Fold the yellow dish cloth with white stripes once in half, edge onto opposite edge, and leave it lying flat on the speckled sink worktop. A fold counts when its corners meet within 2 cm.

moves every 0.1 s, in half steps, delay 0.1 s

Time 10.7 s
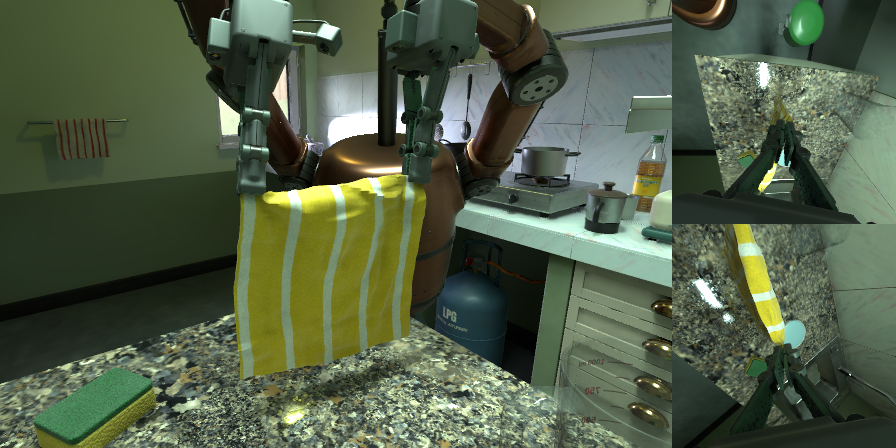C516 R479518353500587450537453420002e454488465 L525518372490597478544484412002e590485447

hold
R498504504502500500500 L498504506502500500500
R495512510504500500500 L495512510
R490526519510500501500 L490526519504500498500
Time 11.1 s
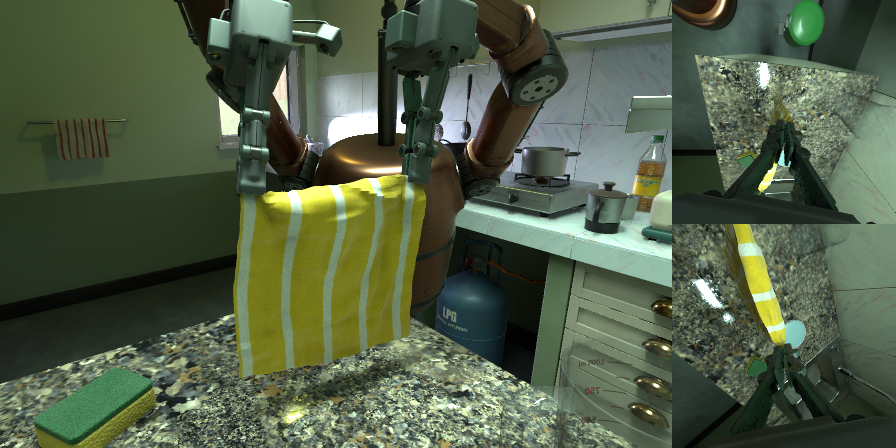C516 R479518353500587450537454419002e454488465 L525519372490597478544485411002e590485447

R486540529514500499500 L488540529506500496500
R481554539520500500500e480502504 L483554541508500495500e512502499
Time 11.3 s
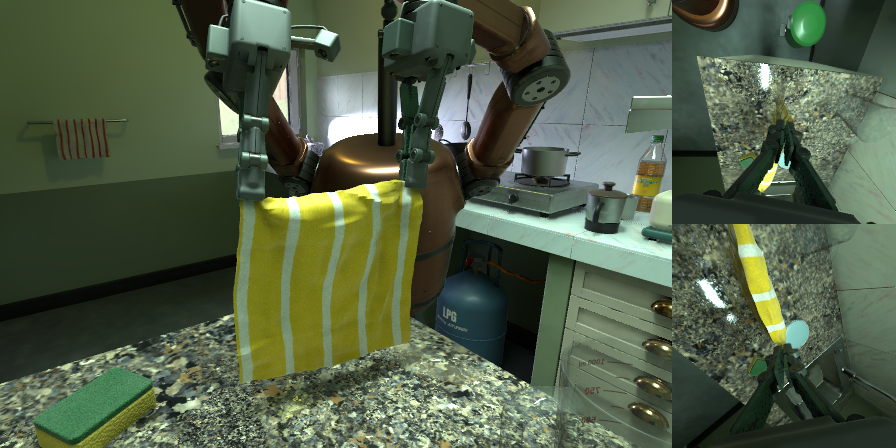C516 R478521355500589454537457418002e453489465 L524522374491597480544486411002e591486447

R478566546524500500500 L478564548510500495500e512502499
R476572550528500500500 L474570552510500495500e510504497
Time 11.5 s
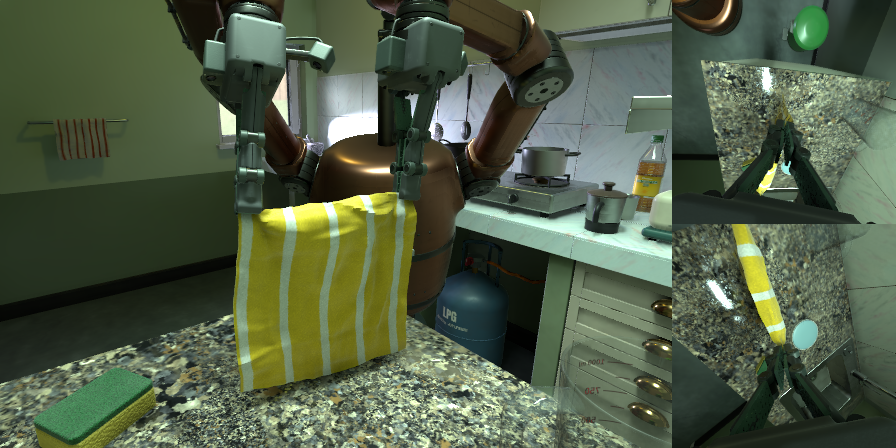C516 R477525358501591458536461416002e451489466 L522526377492598482544487411002e591486447

R476572554528500500500 L476572556512500495500e508506495
R474572554528500500500 L476572556512500495500
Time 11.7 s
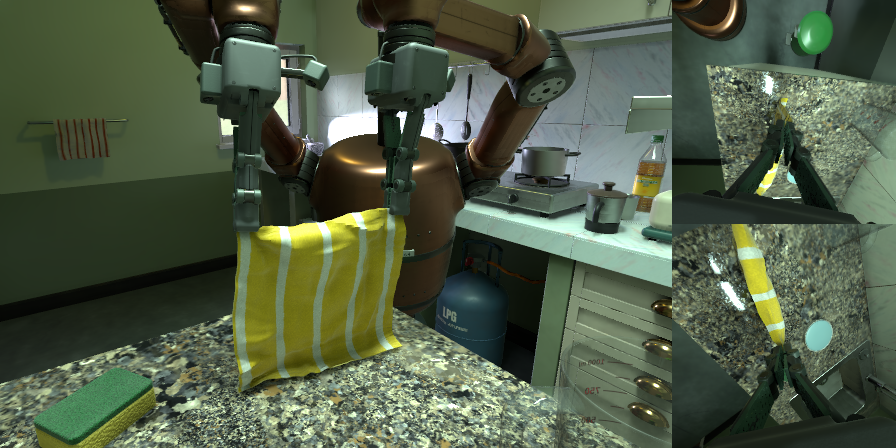C516 R475531362500594465537467413002e450489466 L520532381493599485543489411002e592486447

R474574554528500500500 L474574556512500495500
R474574554528500500500 L474572556512500495500
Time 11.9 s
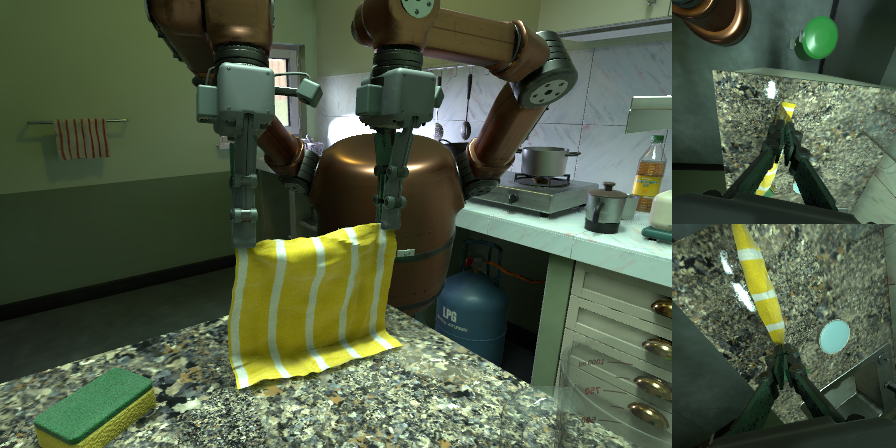C516 R473538367500596473537475411002e447490466 L518538386495599488543491410002e593487446

R476574554528500500500 L474572556512500495500
R476572552528500500500 L476570556512500495500e489512491
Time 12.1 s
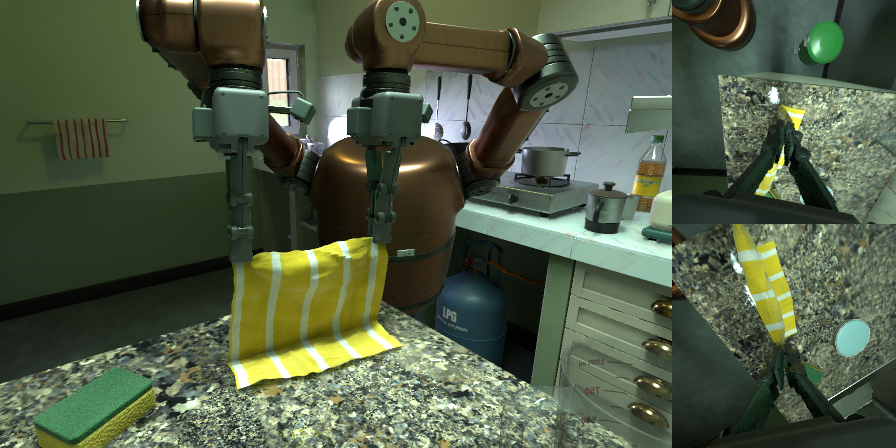C516 R471544371500598480537482409002e444492466 L516544391497600491543494410002e593488445

R476568550526500500500 L476566554512502497500e488510493
R479558544522500500500 L478558546510502497500
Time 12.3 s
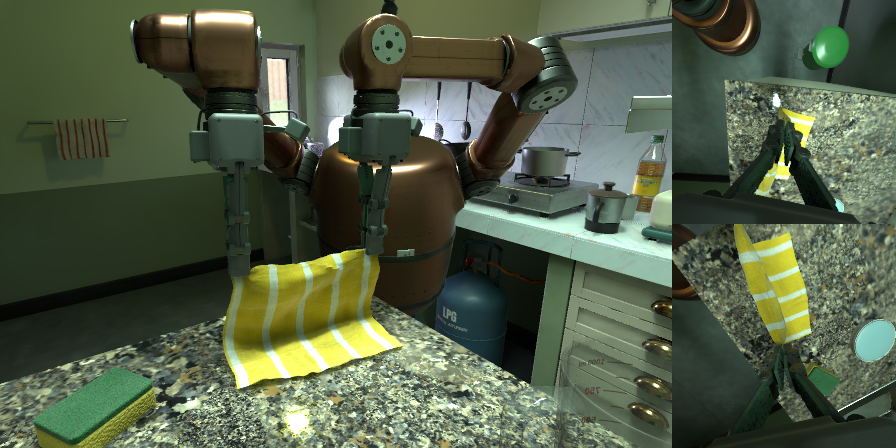C516 R468550375500599488537489408002e442493466 L514551395498600495543496410002e592489444

R483550537518500501500 L483548537508500497500
R490532525512500501500 L488534527
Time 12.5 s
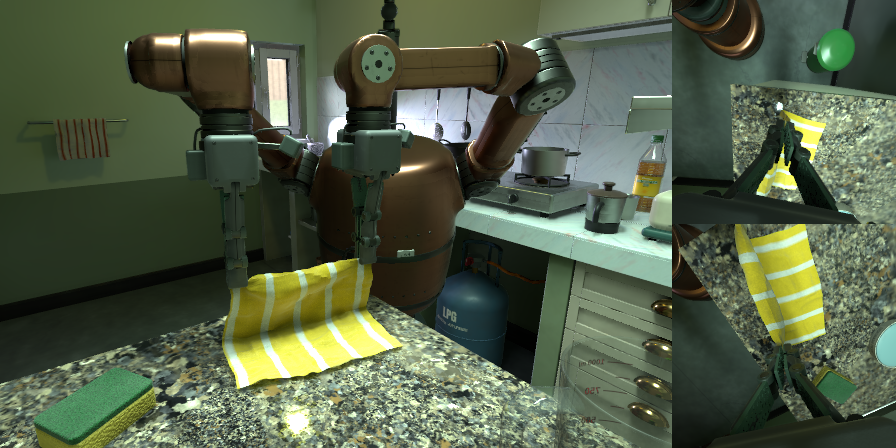C516 R467556379500600495537495407002e440495466 L512555399499600498542498409002e591490444

R495522518510500501500 L493522517504500498500
L497510510502500500500
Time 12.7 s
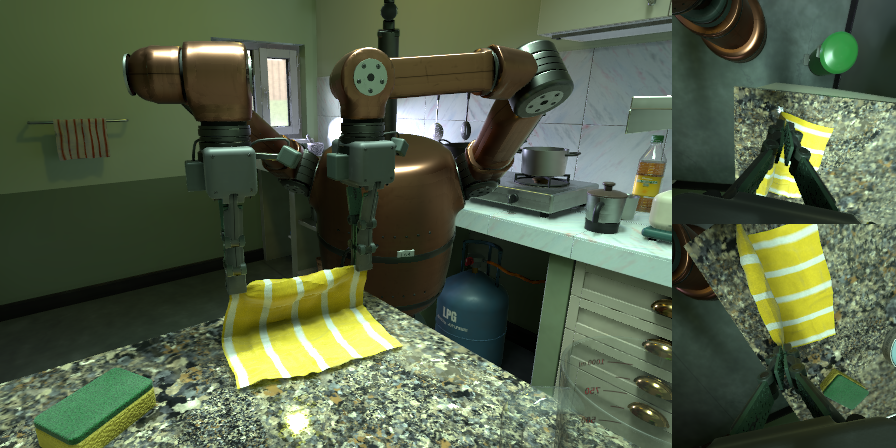C516 R466559382500600499537499407002e439497465 L510559402500600499543499410002e590491443

L500504504
hold
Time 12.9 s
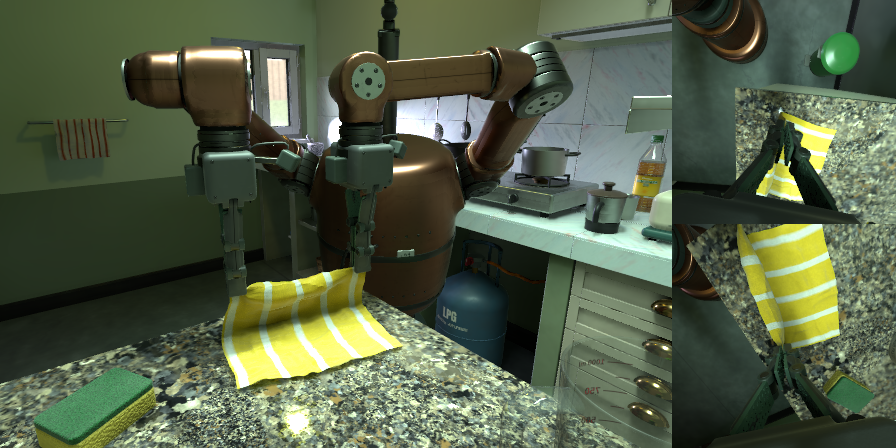C516 R466559382500600500537500407002e439497465 L510560402500600500543500410002e590491443

R500498502
hold
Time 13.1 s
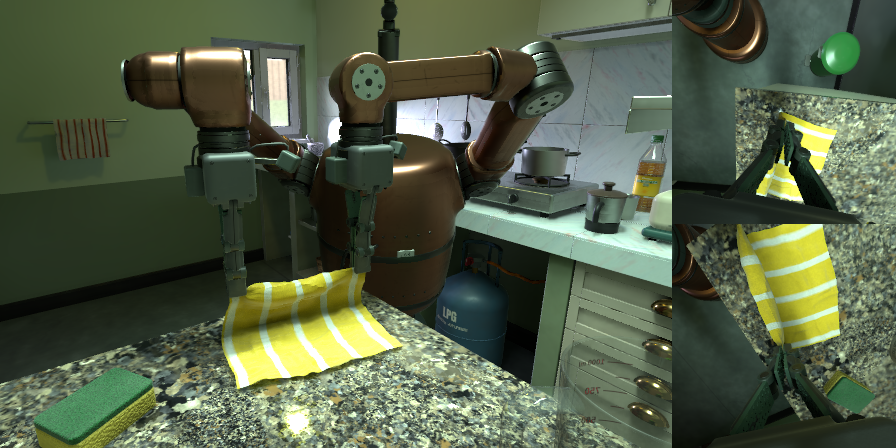C516 R466559382500600500537500407002e439497465 L510559402500600500543500410002e590491443

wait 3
R502494498498500500500 L502494498
R503490492496500500500 L505490492
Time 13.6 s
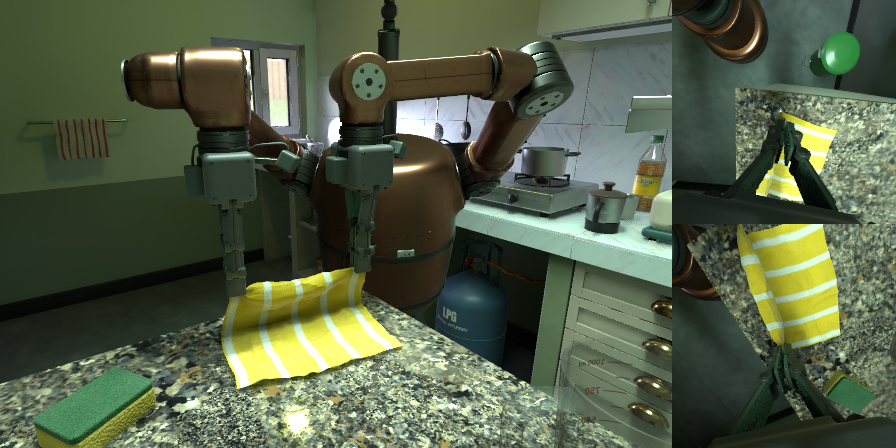C516 R465559382500600500537500407002e439497465 L510559402500600500543500410002e590491443

R507484483494500500500 L508484481500502500500
R510480473490500499500 L510482469
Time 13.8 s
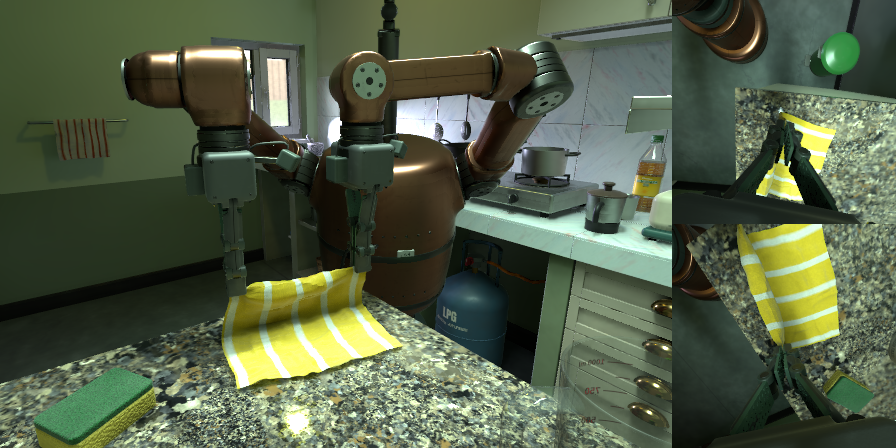C516 R466559381500600499537499407002e439497465 L511559402500600500543500410002e590491443

R515488463488498501500 L511490459500502500500
R513500457486498501500 L512502453500502500500
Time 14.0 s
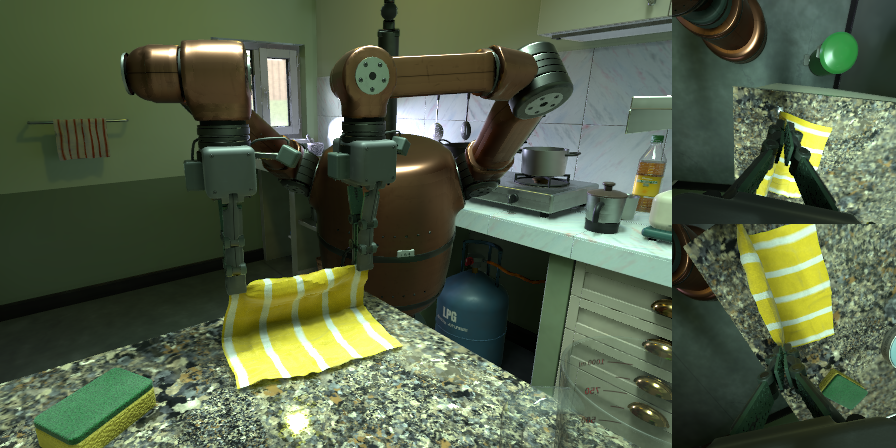C516 R466557380500600497537497407002e440497465 L511557400500600500542500409002e590492443

R513514457486498501500e517506487 L512514453500504500500e489518487
R511524459486500499500 L510524453
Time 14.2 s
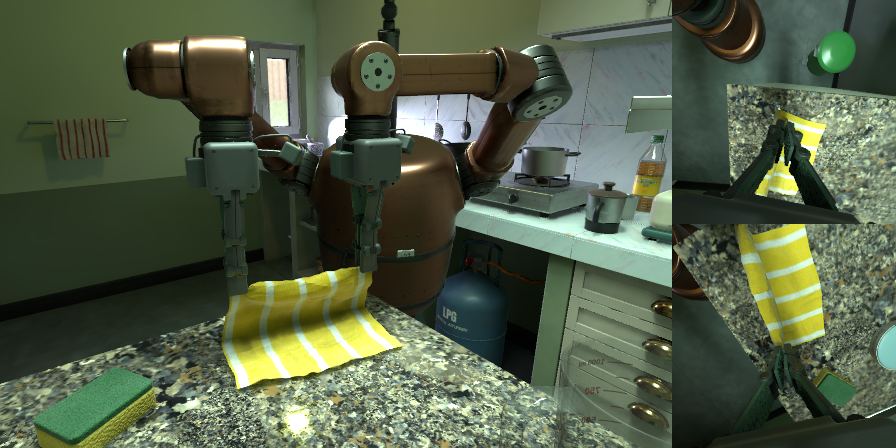C516 R467557376500600493537494407002e441497464 L512557396500600500542500409002e589493442

R511528463486500499500 L509530457
R511532467486500499500 L509536459498502500500
